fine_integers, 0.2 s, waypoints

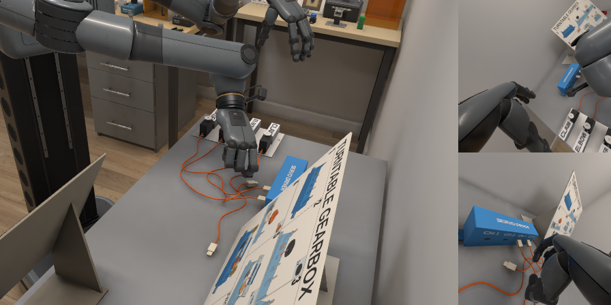R 601 118 44, 8 -18 -98, 87 -46 16, 12, tips 18 26 108, 26 66 109, 6 44 75, -13 40 66. L 492 355 245, 0 0 -100, -100 0 0, 96, tips 17 13 122, 29 -106 123, 6 -107 125, -18 -107 121. Base. Camera 1064 -432 564, -56 62 -55, 71 70 8
60147,11765,4395,25262,15057,-374,1218,1759,2616,10762,2570,6610,10918,560,4356,7461,-1311,4021,6647,49192,35475,24483,22202,-22209,4,9600,1692,1270,12194,2906,-10602,12347,560,-10693,12458,-1799,-10701,12100,0,0,0

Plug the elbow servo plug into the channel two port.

60058,11780,4721,25008,15333,-410,1254,1771,2585,10804,2561,6613,10923,560,4358,7472,-1333,4033,6580,49197,35459,24488,22205,-22211,-2,9600,1692,1270,12194,2906,-10602,12347,560,-10693,12458,-1799,-10701,12100,-12,2,-1
